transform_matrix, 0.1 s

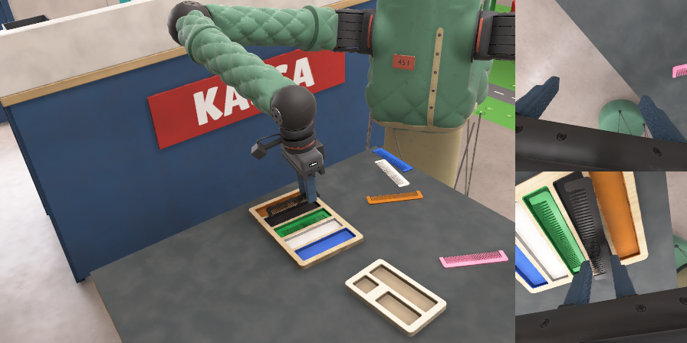R 799 -133 48, -7 7 -100, -72 -70 0, 27. L 809 427 132, 0 0 -100, 0 -100 0, 110. Camera 1636 174 685, -75 -38 -54, -39 92 -10
right matrix: 0.693 -0.718 -0.066 0.799 -0.715 -0.696 0.069 -0.133 -0.096 -0.001 -0.995 0.048; gripper: 0.027
left matrix: 1.000 0.001 -0.002 0.809 0.001 -1.000 -0.001 0.427 -0.002 0.001 -1.000 0.132; gripper: 0.110

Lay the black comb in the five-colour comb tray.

right matrix: 0.764 -0.641 -0.074 0.801 -0.638 -0.767 0.061 -0.134 -0.096 0.000 -0.995 0.041; gripper: 0.021
left matrix: 1.000 0.001 -0.001 0.809 0.001 -1.000 0.000 0.427 -0.001 0.000 -1.000 0.132
